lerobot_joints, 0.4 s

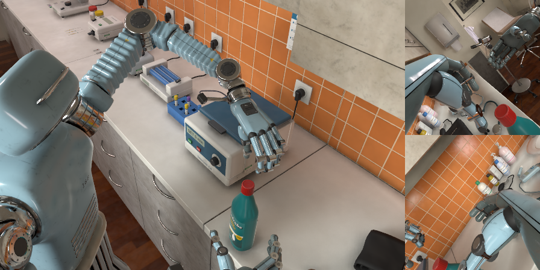R joints 20 34 -2 124 66 -51 78, 506 -52 296, -10 99 -8, 99 9 -13, 108, tips 16 23 126, 25 155 127, 7 155 127, -11 156 122, -28 156 103. L joints 123 89 -123 105 -10 32 111, 520 161 332, 11 -18 -98, -50 84 -21, 59, tips 16 -50 128, 25 -124 127, 6 -125 127, -11 -126 122, -27 -129 106. Torso joints 449. Camera 470 -483 972, -10 75 -66, 99 14 0
{"right_j1.pos": 19.9, "right_j2.pos": 34.2, "right_j3.pos": -2.1, "right_j4.pos": 124.2, "right_j5.pos": 66.2, "right_j6.pos": -51.2, "right_j7.pos": 77.6, "right_grip.pos": 100, "right_thumb_x.pos": 16.1, "right_thumb_y.pos": 22.8, "right_thumb_z.pos": 126.3, "right_index_x.pos": 24.9, "right_index_y.pos": 155.2, "right_index_z.pos": 127.3, "right_middle_x.pos": 6.5, "right_middle_y.pos": 155.1, "right_middle_z.pos": 127.3, "right_ring_x.pos": -11.4, "right_ring_y.pos": 155.8, "right_ring_z.pos": 122.5, "right_little_x.pos": -28.0, "right_little_y.pos": 155.9, "right_little_z.pos": 103.0, "left_j1.pos": 123.1, "left_j2.pos": 89.2, "left_j3.pos": -122.8, "left_j4.pos": 104.6, "left_j5.pos": -10.5, "left_j6.pos": 32.5, "left_j7.pos": 111.2, "left_grip.pos": 54, "left_thumb_x.pos": 16.1, "left_thumb_y.pos": -49.5, "left_thumb_z.pos": 128.1, "left_index_x.pos": 24.7, "left_index_y.pos": -124.1, "left_index_z.pos": 127.3, "left_middle_x.pos": 6.3, "left_middle_y.pos": -125.2, "left_middle_z.pos": 127.2, "left_ring_x.pos": -11.2, "left_ring_y.pos": -126.2, "left_ring_z.pos": 122.4, "left_little_x.pos": -27.3, "left_little_y.pos": -129.0, "left_little_z.pos": 106.0, "t1.pos": 449.0}

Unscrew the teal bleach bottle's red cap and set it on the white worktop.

{"right_j1.pos": 19.1, "right_j2.pos": 28.5, "right_j3.pos": -13.3, "right_j4.pos": 111.2, "right_j5.pos": 73.0, "right_j6.pos": -40.7, "right_j7.pos": 53.6, "right_grip.pos": 100, "right_thumb_x.pos": 16.1, "right_thumb_y.pos": 22.8, "right_thumb_z.pos": 126.3, "right_index_x.pos": 24.9, "right_index_y.pos": 155.3, "right_index_z.pos": 127.3, "right_middle_x.pos": 6.6, "right_middle_y.pos": 155.1, "right_middle_z.pos": 127.3, "right_ring_x.pos": -11.4, "right_ring_y.pos": 155.8, "right_ring_z.pos": 122.5, "right_little_x.pos": -28.0, "right_little_y.pos": 155.9, "right_little_z.pos": 103.0, "left_j1.pos": 119.7, "left_j2.pos": 89.1, "left_j3.pos": -121.8, "left_j4.pos": 105.7, "left_j5.pos": -9.3, "left_j6.pos": 30.4, "left_j7.pos": 108.2, "left_grip.pos": 52, "left_thumb_x.pos": 16.1, "left_thumb_y.pos": -52.8, "left_thumb_z.pos": 128.1, "left_index_x.pos": 24.7, "left_index_y.pos": -125.5, "left_index_z.pos": 127.4, "left_middle_x.pos": 6.3, "left_middle_y.pos": -125.3, "left_middle_z.pos": 127.2, "left_ring_x.pos": -11.2, "left_ring_y.pos": -125.9, "left_ring_z.pos": 122.4, "left_little_x.pos": -27.4, "left_little_y.pos": -128.8, "left_little_z.pos": 106.0, "t1.pos": 449.0}
